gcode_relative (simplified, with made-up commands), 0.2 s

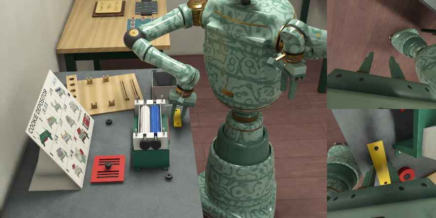R 346 -121 25, 15 -16 -97, 69 -69 22, 32. L 312 348 327, -1 1 -100, -52 -85 0, 42. Base. Camera 1516 937 1125, -60 -58 -56, -69 73 -2

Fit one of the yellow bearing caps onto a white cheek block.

T1 G91 G1 X-0.6 Y-0.1 Z24.7 A0.0 B0.0 C0.0 S19.7
